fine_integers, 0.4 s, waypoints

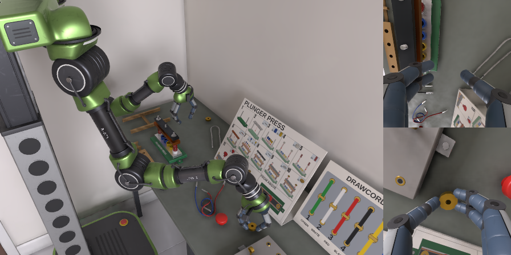R 444 -577 811, 0 -1 -100, -53 85 -1, 20, tips 0 -19 145, 12 19 147, -12 18 146. L 483 -41 938, -3 0 -100, 100 1 -3, 42, tips 0 30 146, 12 -29 147, -12 -29 147. Base. Camera -43 -1072 1679, 39 72 -57, 87 -50 -4
44388,-57712,81128,-8624,30188,-105,1994,0,-1865,14456,1152,1856,14653,-1151,1823,14596,48316,-4093,93808,-21935,-22122,297,4203,0,3030,14553,1152,-2874,14717,-1152,-2890,14692,0,0,0

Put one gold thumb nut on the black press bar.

43663,-49263,86140,-11211,29317,-97,499,0,-973,14144,1151,1119,14356,-1152,1115,14395,57185,1587,89010,-22039,-22031,402,4186,0,2962,14547,1151,-2884,14711,-1151,-2900,14685,-36,-18,-4
